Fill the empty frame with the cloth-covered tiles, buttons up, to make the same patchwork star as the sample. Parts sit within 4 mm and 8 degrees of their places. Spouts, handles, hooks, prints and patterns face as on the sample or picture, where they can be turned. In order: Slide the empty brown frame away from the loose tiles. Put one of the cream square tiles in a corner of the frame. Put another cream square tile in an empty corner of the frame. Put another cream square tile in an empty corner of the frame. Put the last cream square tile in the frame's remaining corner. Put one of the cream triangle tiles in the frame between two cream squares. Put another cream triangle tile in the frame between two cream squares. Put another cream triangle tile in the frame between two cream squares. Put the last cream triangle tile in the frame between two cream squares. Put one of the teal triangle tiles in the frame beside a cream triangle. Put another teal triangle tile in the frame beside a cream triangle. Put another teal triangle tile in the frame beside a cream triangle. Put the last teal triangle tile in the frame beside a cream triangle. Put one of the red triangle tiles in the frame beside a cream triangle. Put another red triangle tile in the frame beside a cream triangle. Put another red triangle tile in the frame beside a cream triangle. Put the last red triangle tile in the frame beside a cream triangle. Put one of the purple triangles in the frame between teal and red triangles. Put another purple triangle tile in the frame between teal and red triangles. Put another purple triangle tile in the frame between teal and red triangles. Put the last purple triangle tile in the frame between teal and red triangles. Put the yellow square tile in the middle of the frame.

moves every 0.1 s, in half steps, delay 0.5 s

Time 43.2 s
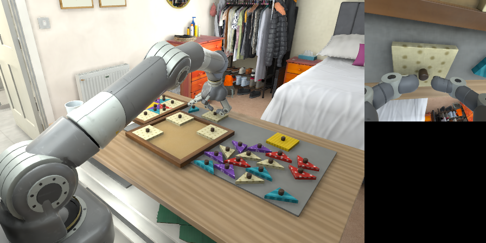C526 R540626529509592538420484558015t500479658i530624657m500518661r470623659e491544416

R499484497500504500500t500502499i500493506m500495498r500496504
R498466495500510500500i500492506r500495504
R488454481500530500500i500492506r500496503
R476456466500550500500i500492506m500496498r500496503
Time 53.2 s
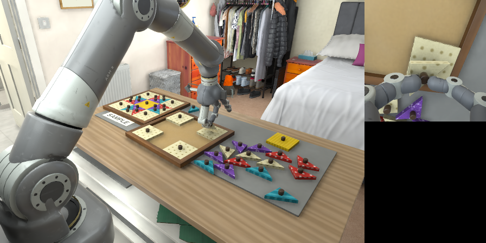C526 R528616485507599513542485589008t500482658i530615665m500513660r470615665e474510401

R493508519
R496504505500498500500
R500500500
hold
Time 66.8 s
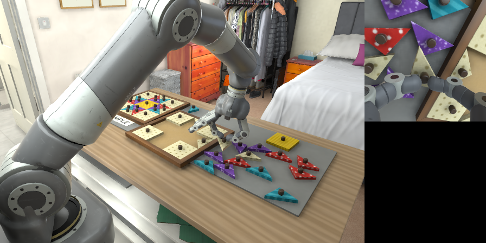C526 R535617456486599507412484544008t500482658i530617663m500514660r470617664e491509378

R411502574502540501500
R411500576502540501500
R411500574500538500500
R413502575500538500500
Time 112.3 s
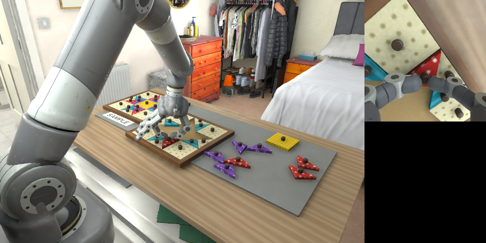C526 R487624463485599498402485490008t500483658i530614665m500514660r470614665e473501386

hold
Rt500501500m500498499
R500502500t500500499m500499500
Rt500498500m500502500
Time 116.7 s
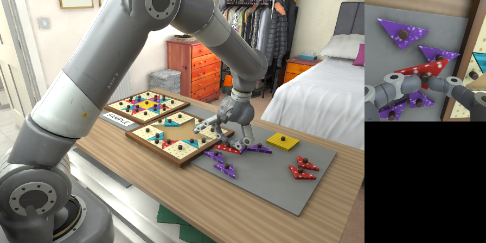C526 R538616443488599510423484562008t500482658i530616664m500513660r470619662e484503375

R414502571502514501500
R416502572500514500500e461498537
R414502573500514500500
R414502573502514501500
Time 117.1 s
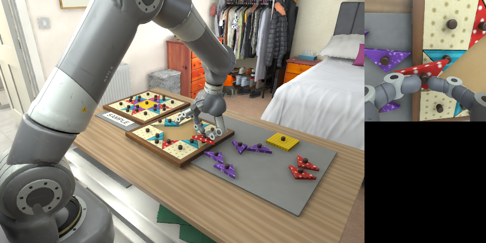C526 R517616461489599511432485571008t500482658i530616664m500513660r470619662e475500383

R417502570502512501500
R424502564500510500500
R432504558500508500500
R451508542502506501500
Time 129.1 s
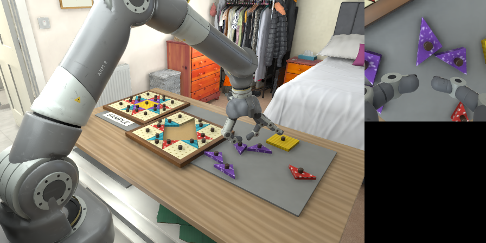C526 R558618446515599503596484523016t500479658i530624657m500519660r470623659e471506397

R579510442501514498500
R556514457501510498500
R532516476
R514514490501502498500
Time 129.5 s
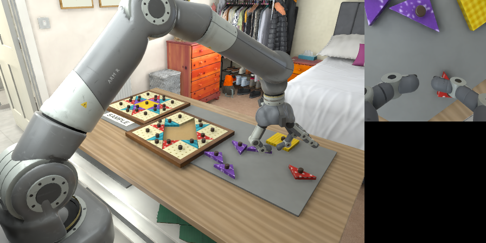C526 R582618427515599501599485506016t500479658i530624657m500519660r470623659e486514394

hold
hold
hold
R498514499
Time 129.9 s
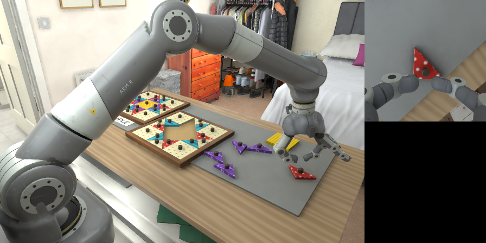C526 R594620418515599500599485498016t500479658i530624657m500519660r470623659e494519392

R498524499
R498528499
R500526500t500504500m500495500r500502498
R500518500t500505500
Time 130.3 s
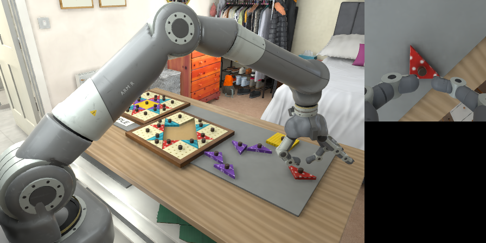C526 R595621417516599500599484498016t500479658i530624657m500519660r470623659e495521391

R500508500t500505500m500495500
Rt500504500m500494500
Rt500501500m500498500
R500504500t500500499i500498502m500497498r500501499
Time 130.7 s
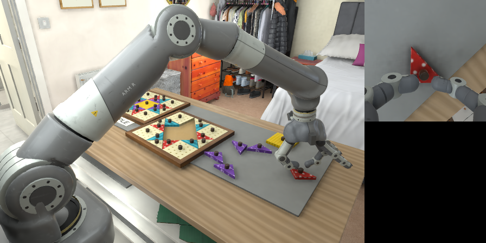C526 R595625417516599500599484498016t500479658i530624657m500519660r470623659e496522392

R500502500i500495505r500499500
R500486500i500493506r500499501
R494468504500496500500r500499500
R477454521498486499500t500502499i500498502r500501499
R456454544498476499500i500498502
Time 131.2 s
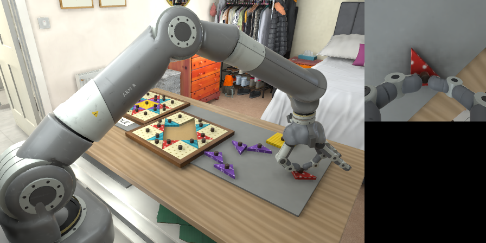C526 R595627417516599500599484498008t500483659i530624657m500514662r470622660e496522392

R437470567500468500500r500496503
R425490577499462502500i500500499
R421500582499460502500
R421502582500458500500
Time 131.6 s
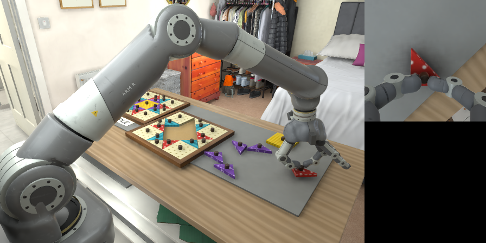C526 R594622418516599501599484500008t500482658i530618663m500513660r470618662e493519392

R419502581500456500500
R422502580500456500500
R422504580499456502500
R421502582499454502500
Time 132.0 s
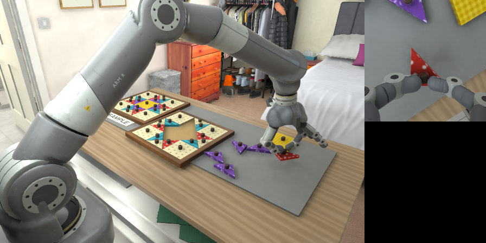C526 R580616433515599504595484526008t500482658i530616664m500513660r470616664e484512393

R421502582500454500500
R421502582502454501500
R421502582501456503500
R422502580500456500500
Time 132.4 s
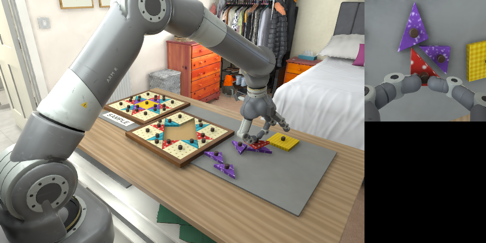C526 R564616449514599508583484553008t500482658i530613667m500513660r470615665e479509395

R421502582500456500500
R421502582500458500500
R421502582502460501500
R424502581502460501500
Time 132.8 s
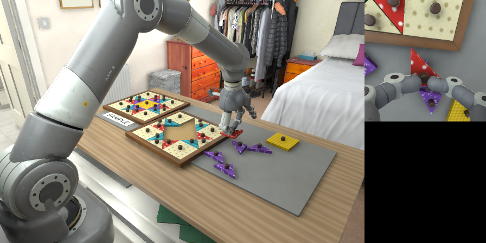C526 R544616470509599513556484581008t500482658i530613667m500513660r470615665e474508399

R428502574500466500500
R435506566500472500500
R454508549502480501500
R473510528502488501500
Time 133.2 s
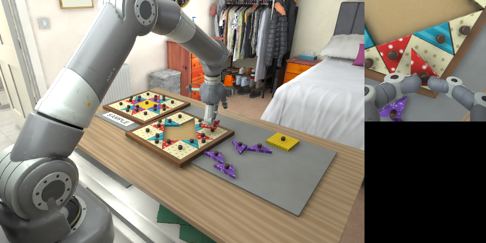C526 R527616489505599515526484595008t500482658i530613667m500513660r470615665e471511405

R488508510500494500500
R497504503
hold
hold
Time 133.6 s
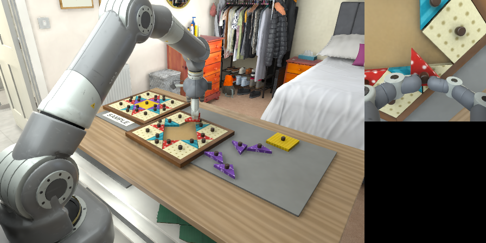C526 R511617505501599515501485599008t500482658i530613667m500513660r470615665e469516412

hold
hold
R501516498
R501530498500498500500e498506506
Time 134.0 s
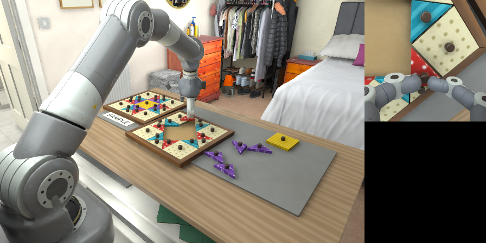C526 R509618507500599515497485599008t500482658i530613667m500513660r470615665e469517413

R501534498e497508508
R500526500
R501518503
R502512505
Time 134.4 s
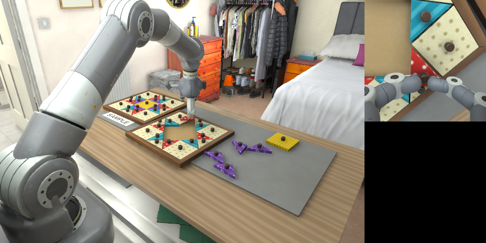C526 R509618507500599516498484599008t500482658i530613667m500513660r470615665e469517413

R501510504
R499506502
R500504500
hold
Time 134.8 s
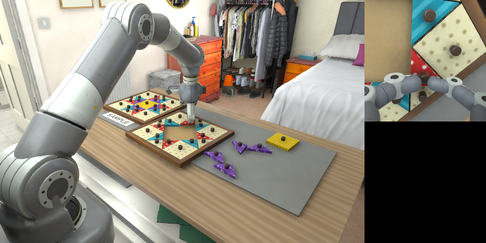C526 R509624507500599515497485599008t500482658i530613667m500513660r470615665e469519414

hold
Rt500501500i500503498m500499500
R500502500t500500501i500501500m500499500
Rt500498500m500502500
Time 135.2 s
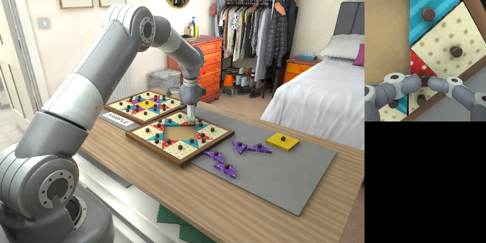C526 R509626508500599515497485599008t500482658i530613667m500514660r470615665e469521415

R500498500t500497500m500503500
R500484500t500496500m500504500
R506470496500504500500t500498500i500505497m500504500r500504497
R528468476500514500500i500508494r500507495
R553474455500524500500i500508493r500508494
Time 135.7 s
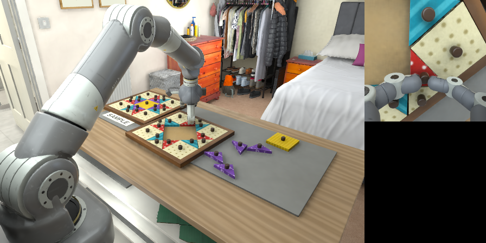C526 R509626508500599515497485599008t500482658i530613666m500514660r470615665e469521415

R573484441502532501500i500506495r500506495
R580496433499538502500i500505496r500503497
R585502431499542502500
R585504431500544500500i500503497r500503498
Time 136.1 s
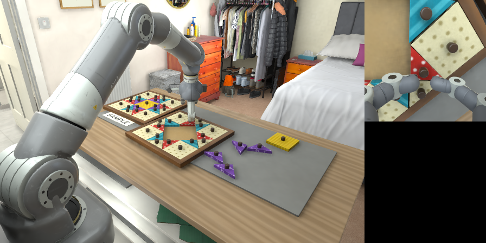C526 R510621507500599516499484599015t500479658i530616664m500518660r470617664e469519414

R586502429500546500500r500504496
R583500430500544500500r500503497
R584502433498544499500
R585502431498544499500
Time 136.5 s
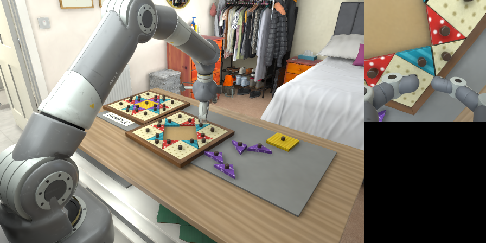C526 R529618492504599515529484594016t500479658i530623658m500519660r470622660e472514407

R582502432500542500500
R583502430500540500500
R576506438500534500500
R566510447501528498500
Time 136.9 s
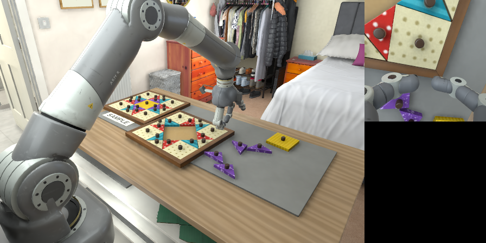C526 R546618478509599513556484581016t500479658i530624657m500519660r470625657e475513403

R545516463499520497500
R525518479498512499500
R509514493500506500500
hold
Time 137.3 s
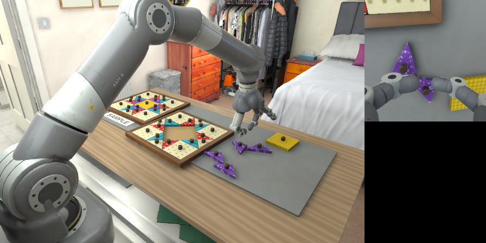C526 R566618461512599509581485557016t500479658i530625657m500519660r470625657e482516401

hold
hold
R500502500
R501508498
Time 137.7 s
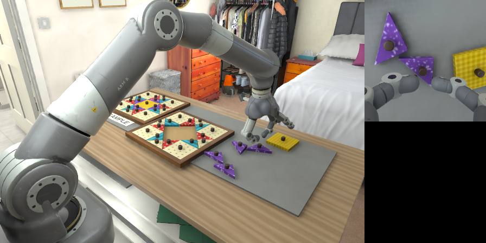C526 R573621456513599507587485548016t500479658i530625657m500519660r470625657e485519400

R501520498
R500528500
R500528500
R498522499t500505500m500495500
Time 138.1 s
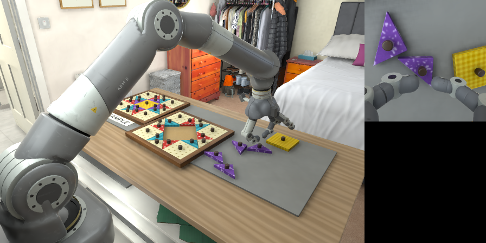C526 R573621456514599508587484547016t500479658i530625657m500519660r470625657e486519400

R500512500
Rt500505500m500495500
R500502500t500504500m500494500
Rt500499500m500499500
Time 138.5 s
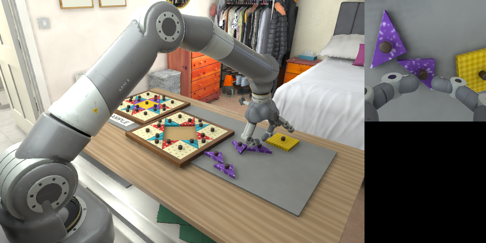C526 R573625455513599508587485547016t500479658i530625657m500519660r470625657e486520401

Rt500500499i500497502m500497498r500497503
R500494500500498500500i500494505r500494505
R500476500500496500500t500502499i500494505m500496498r500493506
R487460502500484500500
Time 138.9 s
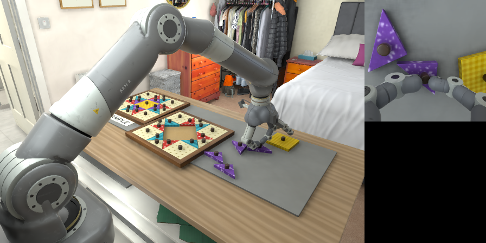C526 R573627455514599508587484547008t500484659i530625657m500515661r470625657e487521401

R464454506500462500500i500496504r500495503
R443462511500446500500i500496503r500496503
R431480513500442500500
R429496514498442499500i500500499
R431502513497442501500i500499500
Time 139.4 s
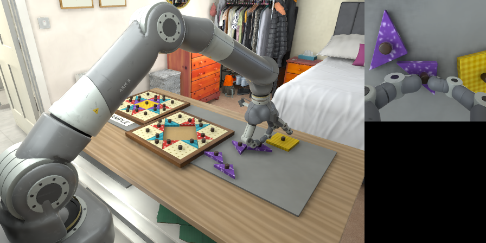C526 R573623456513599508585484550008t500483658i530619661m500514660r470619662e486518400

R431502513499440502500
R434502512499440502500
R436502513499442502500
R438504513499442502500
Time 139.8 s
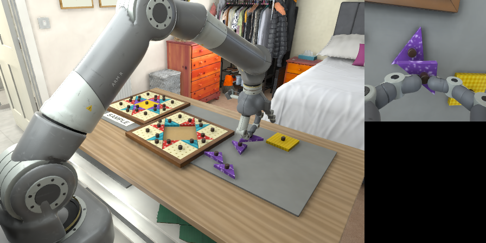C526 R560616458510599513558484580008t500483658i530614665m500514661r470615665e480509393

R439502514500442500500
R438502513500442500500
R438502513499442502500
R438502513499440502500
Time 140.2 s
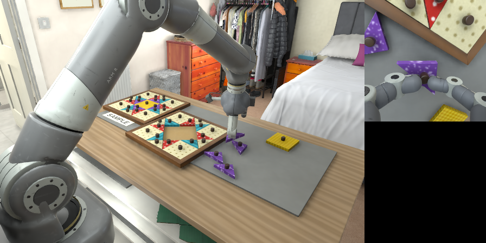C526 R546616461504599515522484596008t500483658i530614665m500514661r470615665e478506390

R438502513499442502500
R438502513499442502500
R437502515500442500500
R435502515500442500500
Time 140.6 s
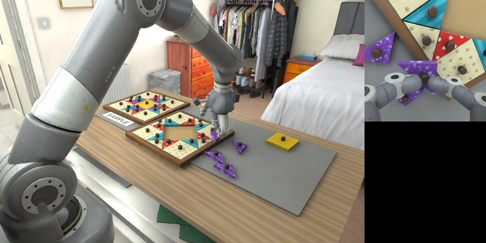C526 R532616464497599515477485596008t500483658i530614665m500514661r470615665e477503387

R431502515499442502500
R429502514499442502500
R428504516500442500500
R425504517500442500500
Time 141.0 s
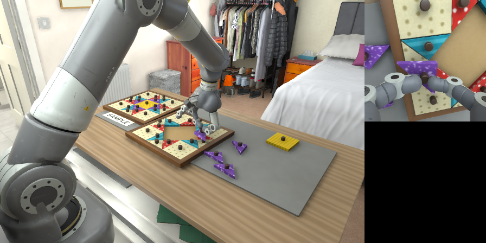C526 R518616467490599512437485576008t500483658i530614665m500514661r470615665e476503386

R433506514499452502500
R452510510499466502500
R473510505500482500500
R489506502500494500500
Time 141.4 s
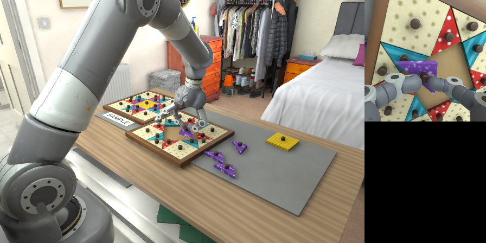C526 R500616471486599506407485535008t500483658i530614665m500514661r470615665e474502388

hold
hold
hold
hold
